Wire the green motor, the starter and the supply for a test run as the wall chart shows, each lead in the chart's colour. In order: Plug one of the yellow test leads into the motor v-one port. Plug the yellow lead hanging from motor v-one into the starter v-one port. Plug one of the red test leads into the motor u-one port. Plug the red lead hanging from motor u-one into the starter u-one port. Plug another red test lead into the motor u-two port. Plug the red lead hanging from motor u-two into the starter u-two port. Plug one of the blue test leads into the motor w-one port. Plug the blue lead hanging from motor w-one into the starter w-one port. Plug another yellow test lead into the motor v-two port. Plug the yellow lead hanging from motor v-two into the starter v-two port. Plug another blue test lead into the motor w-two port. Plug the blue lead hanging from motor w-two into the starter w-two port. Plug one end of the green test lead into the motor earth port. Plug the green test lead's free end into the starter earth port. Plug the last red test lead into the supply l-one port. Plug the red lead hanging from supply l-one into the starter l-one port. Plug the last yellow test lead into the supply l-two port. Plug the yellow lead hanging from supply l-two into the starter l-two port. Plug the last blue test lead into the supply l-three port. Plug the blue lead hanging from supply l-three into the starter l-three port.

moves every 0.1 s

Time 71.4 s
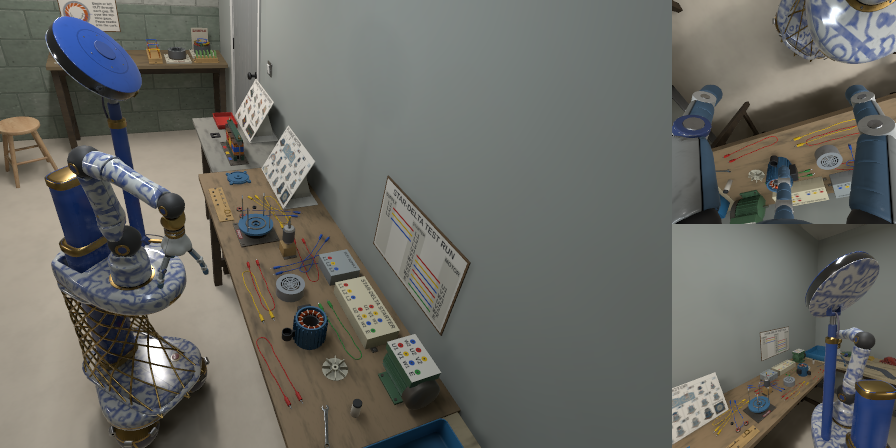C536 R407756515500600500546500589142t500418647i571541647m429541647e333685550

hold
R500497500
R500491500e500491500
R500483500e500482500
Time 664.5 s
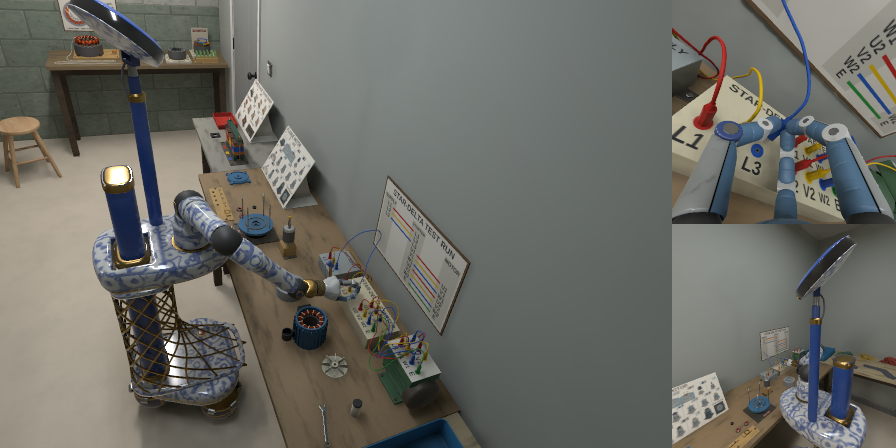C536 R558802555592523533537480409005t500488645i507507643m495507643e442732527

Rt500513493
Rt500514492
hold
R498501499
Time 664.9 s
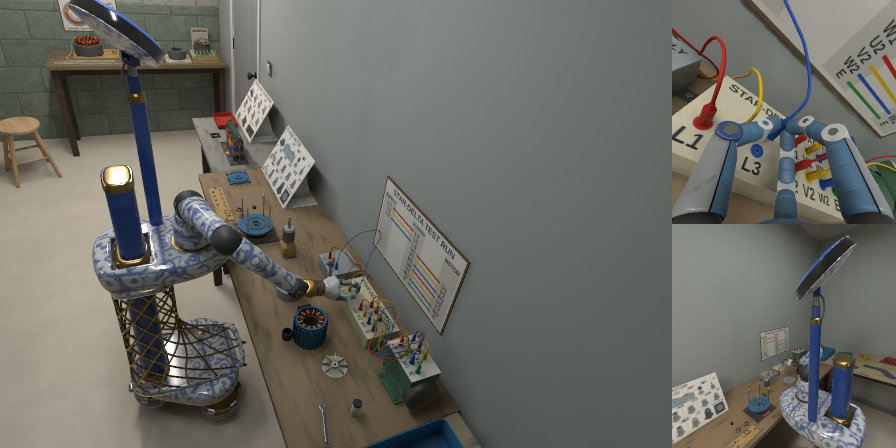C536 R558802555592523533537480409005t500488645i507507643m495507643e442731527

R496505498501500500500
R495506498
R498505499
R500503500
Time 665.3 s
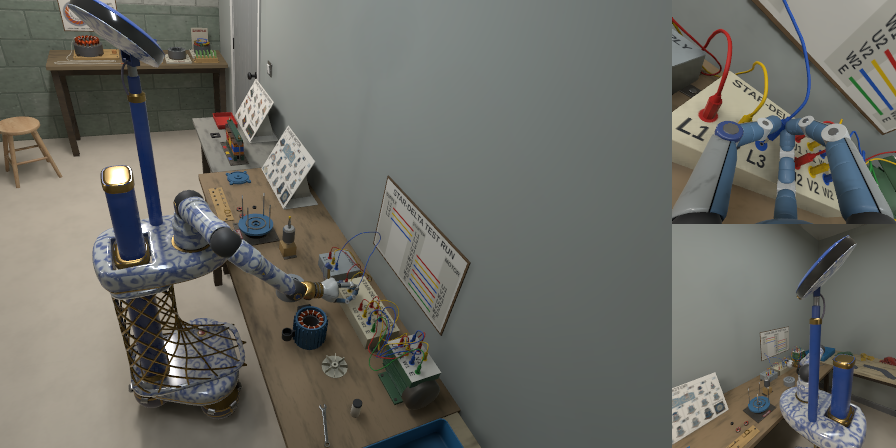C536 R557804555592523533537481409005t500488645i507507643m495507643e442733526

hold
hold
R499499500500500499500
R498501500501500497500
R498502501501500495500
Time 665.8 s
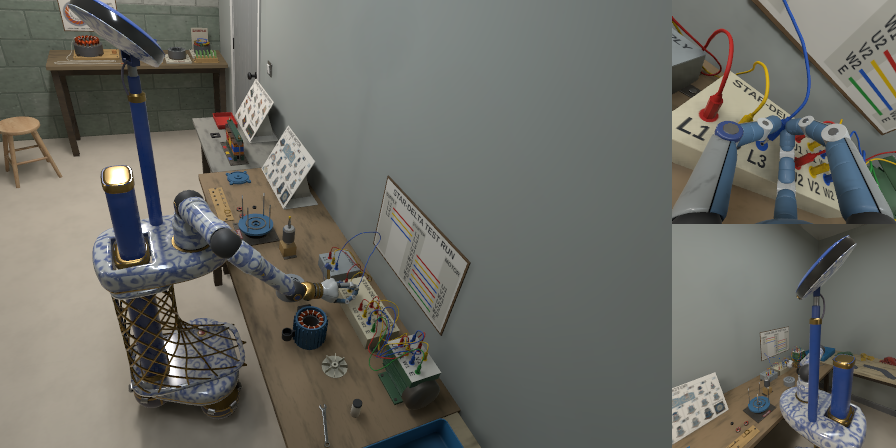C536 R557805555592521533537481409005t500488645i507507643m495507643e442734526

R500503501
R501503500
R501502500
R501502500t500514492i488490491
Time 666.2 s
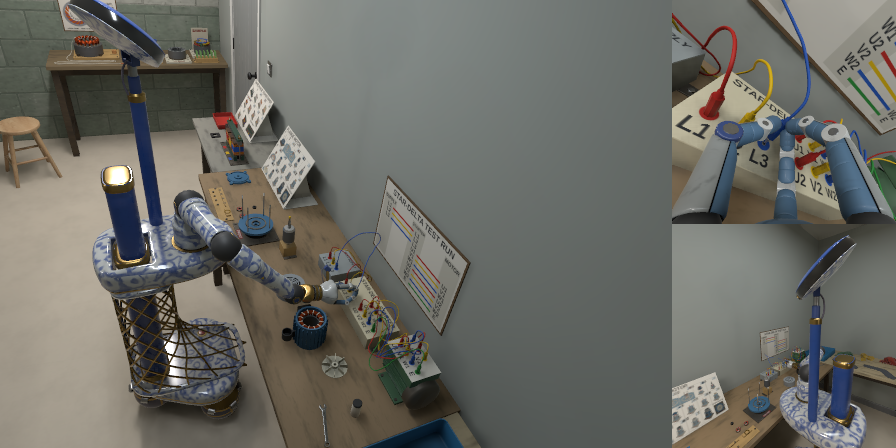C536 R557806555593518533537480409005t500488645i507507643m495507643e442737525

hold
R500501500
hold
hold
hold
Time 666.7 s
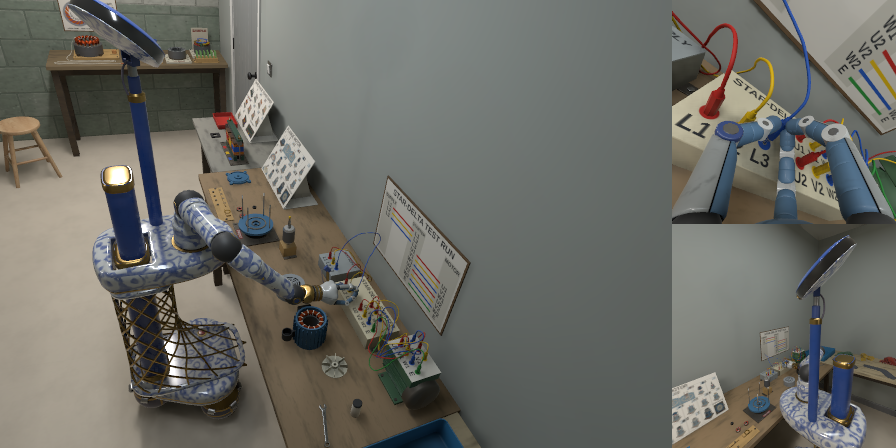C536 R557806555593518533537480409005t500488645i507507643m495507643e442737525

R498501499499500503500t500516491i486489489m513488489
R496501498497500506500
R494502498497500508500t500516490
R494504498497500508500i485488488m513487488
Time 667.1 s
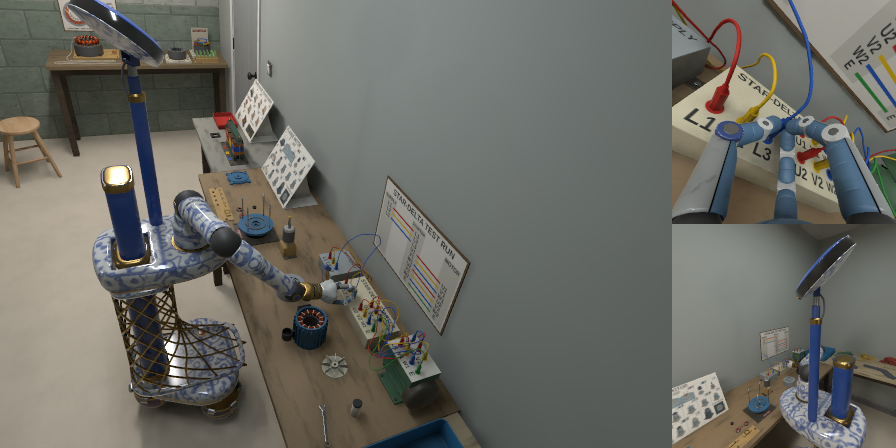C536 R555807554591526533538480410004t500488644i507507643m496508643e442733526

R495505499498500506500t500518489i483487486m514486487
R497506499499500504500t500520487i480485483m517485484
R499504500t500521487i476484479m520484481
Rt500518489i477485481m517486485
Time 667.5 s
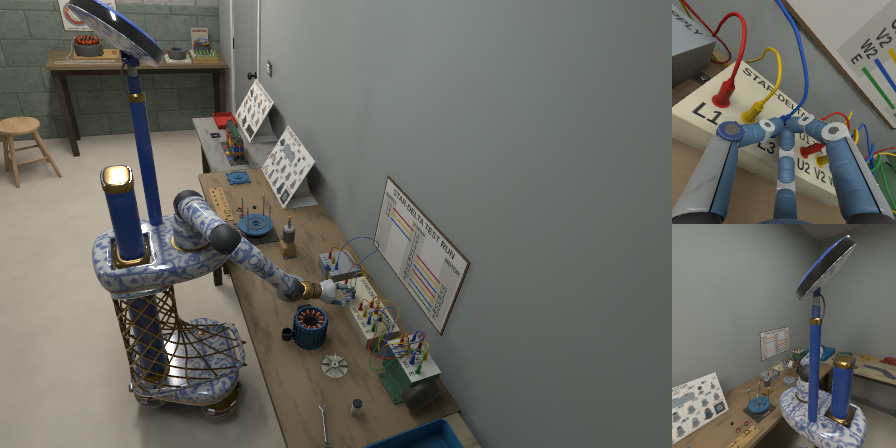C536 R554808554590530532539481410001t500491643i509506644m498505641e442730526

Rt500519489i476485480m517486485
Rt500519488i475485479m518485484
R500503500499500501500i474484478m518485483e498503498
Rt500520487i473484477m519485482e491512491
R501503500e485523485
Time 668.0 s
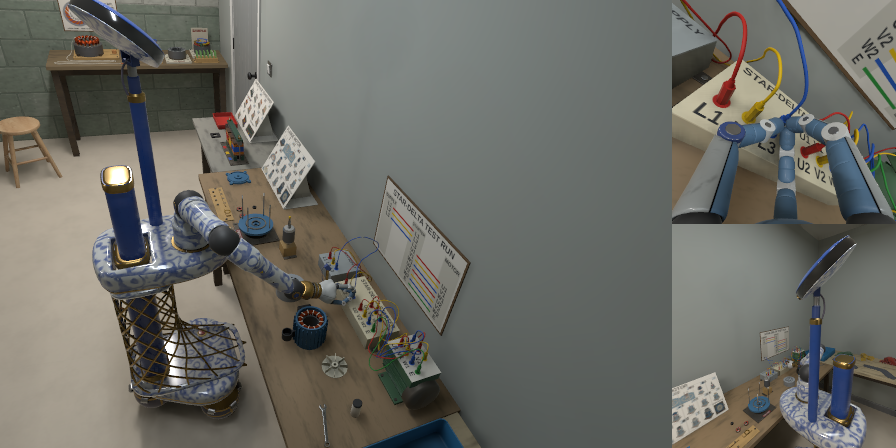C536 R554808554590531532539481410001t500491643i509506644m498506641e440732525

Re480531482
R501502500e478534483
R501501500499499499500t500519488i474484478m518486483e481532487
R501499499t500511493i483489487m510491491e489519493
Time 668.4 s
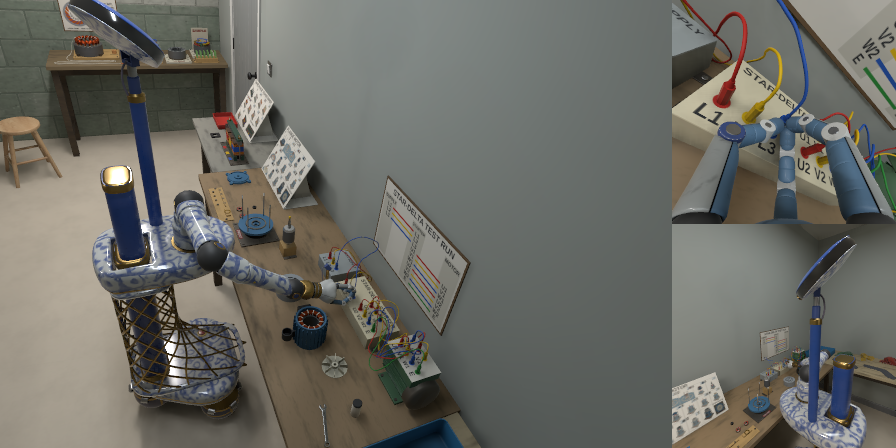C536 R554808554589531532539481410001t500492643i509506644m498506641e432744518

R501497499498500503500t500497501i498498498m495499502
R503495500493500514500t500490503i508503502m486505505
R504493502488499523500t500488504i508504503m486505506e509480506
R504493502486498528500t500489503i508504503e513484509
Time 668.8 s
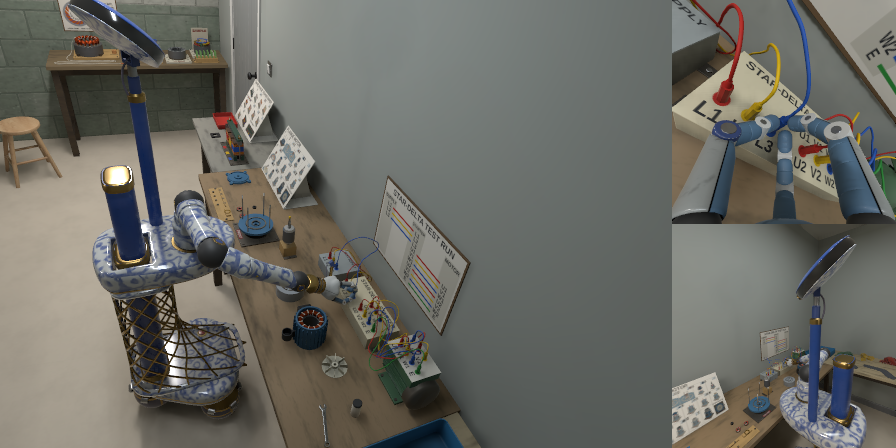C536 R555807554584544531542480412010t500486645i511507644m490507644e433739519

R504493499486499529500t500496501i506502502e523479517
R504493502486498529500t500501500i502501501
R505494502486498529500
R506494502487498530500
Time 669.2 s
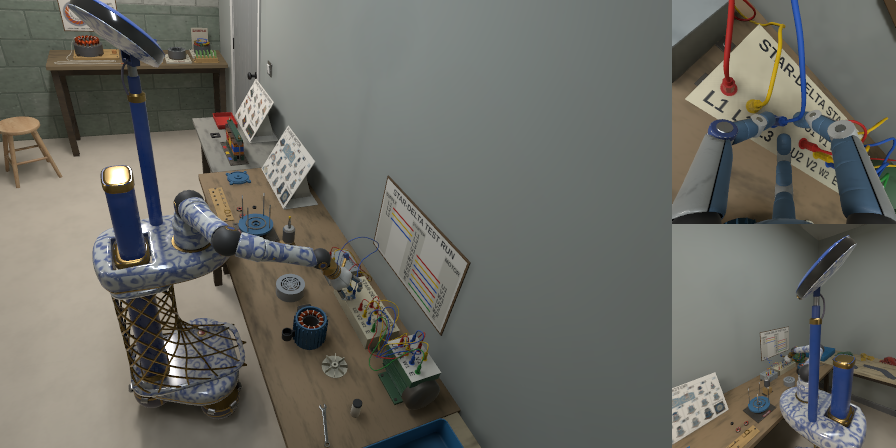C536 R555806554553582519554485417023t500480647i517510647m483510647e445731529

R506494502487498529500i499499500
R506494502488498527500
R505494502489498525500
R503496502492499518500
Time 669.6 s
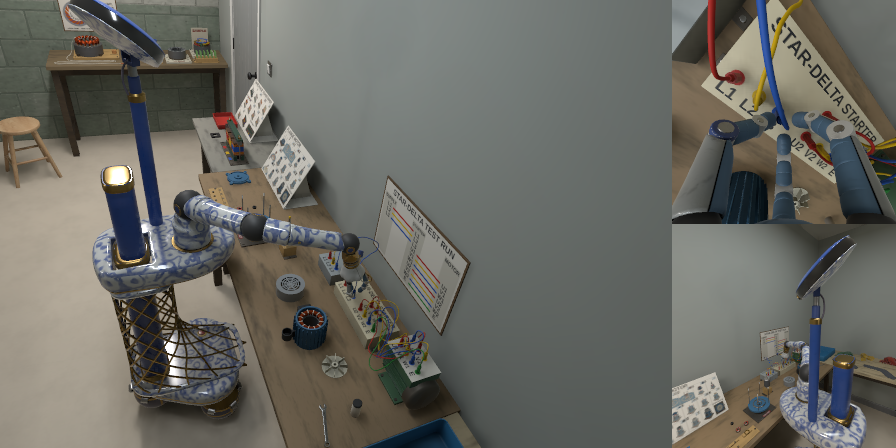C536 R556804554517598507561495421022t500481647i517510647m483510647e465732551

hold
R500500500
hold
hold
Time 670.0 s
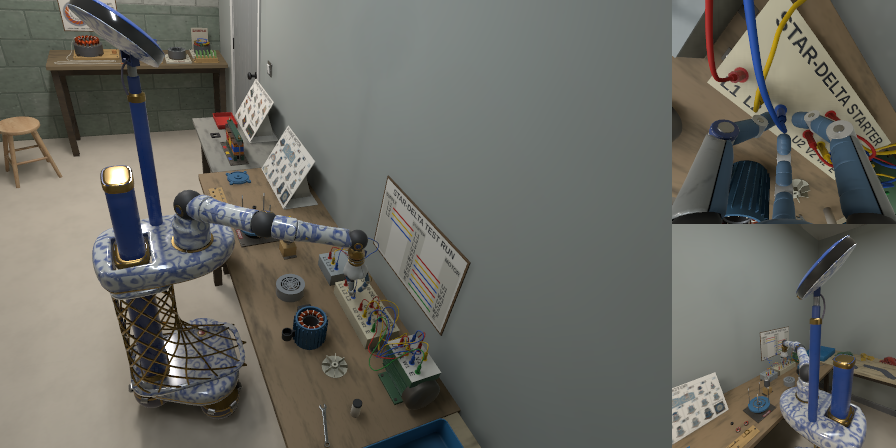C536 R556803555510599504561497421022t500481647i516510647m483510647e469735558

hold
Rt500504500i496497500m504498500
Rt500505500i495497500m505497500
Rt500505500i494497500m505497500
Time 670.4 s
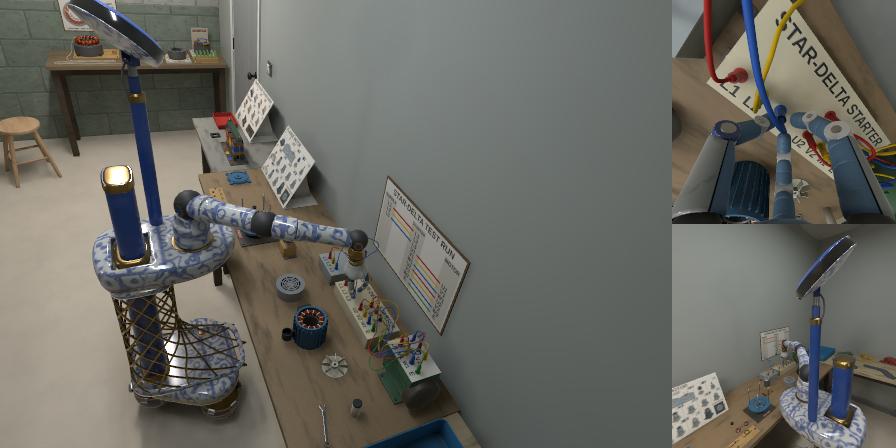C536 R556803555510599504561497421016t500484647i514508647m486508647e469735558

Rt500505499i495497499m505497499
Rt500505498i494496497m506496497
Rt500501500i498499500m501499500
Rt500503499i495497498m504498498
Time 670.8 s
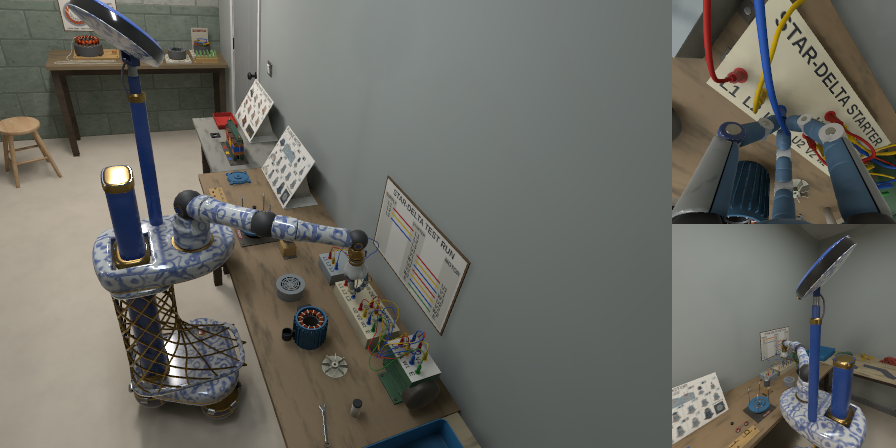C536 R556803555510599504561497421006t500488646i509505646m491505646e469735558

Rt500510495i486492492m512493493
Rt500518490i477487483m521488485
hold
R500499501t500512493i484489488m511494492
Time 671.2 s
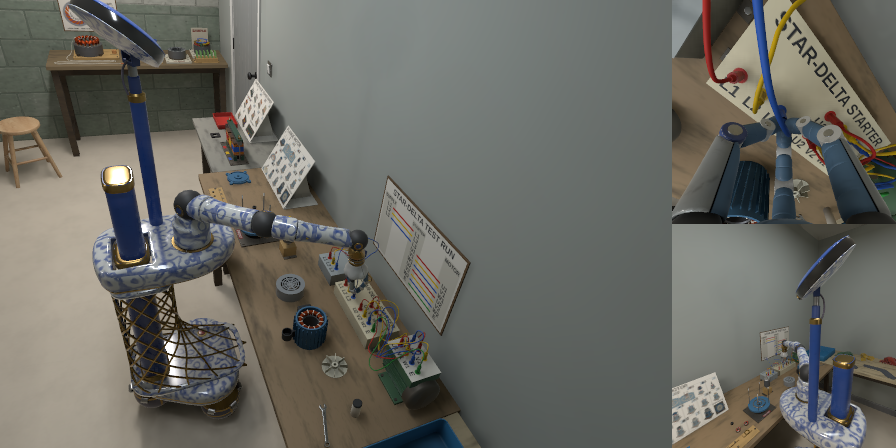C536 R556804555510599504561497421000t500491645i506506646m498502643e469735558

R499497502t500508496i489491492m506496496
R499497503i490491493m505497497
R499501502t500507497i491492494
R499505501t500507497m504498498
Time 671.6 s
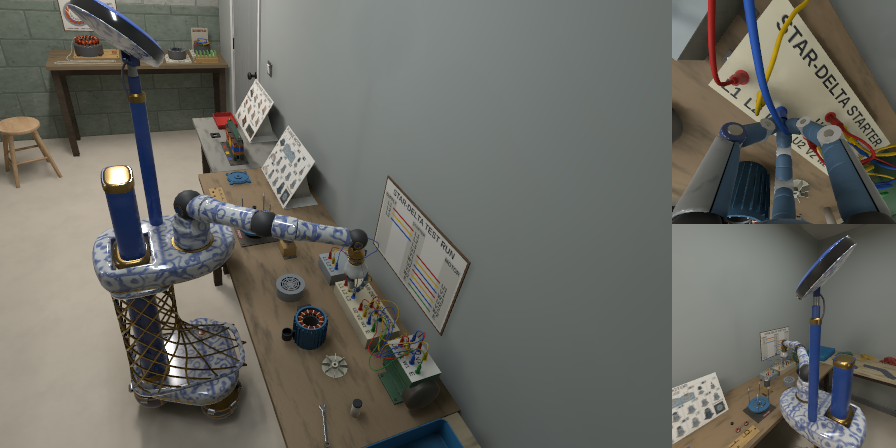C536 R556803556510599504561497421000t500490646i506506646m497502643e469734558

R499508500i492492494
R500511500i491492494
R500514500m505497497
R500516500
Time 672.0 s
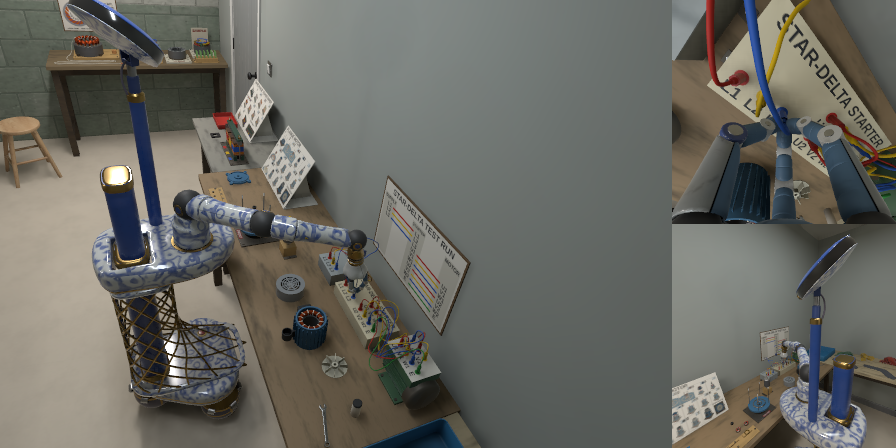C536 R556804556511599504561496421000t500490646i506507646m498502642e469735557

Rt500508496i490491493
Rt500509496i489490493m506497497
Rt500509495i488490492m507496496
R501512502t500510495i487489491
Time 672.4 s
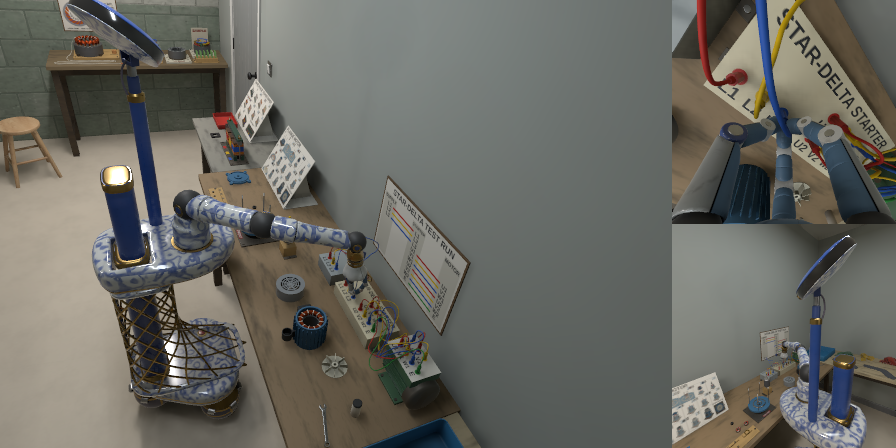C536 R556806555511599504561496421000t500491645i506507646m498502642e468735557

hold
R501506501t500505497i492492494m503498498
R500500500t500493500i505499499m491505503
R499490498t500482501i517506501m479512504e499498498
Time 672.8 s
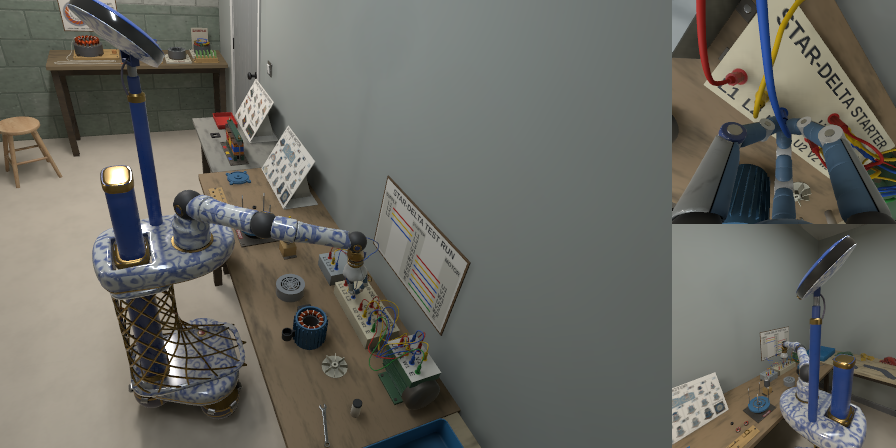C536 R556806555510599504561497421000t500489645i506507645m496502642e468735557

R497477497t500480501i520508501m477513504
R491465493t500486501i517508501
R485457490i508505501
R478454487500500501500
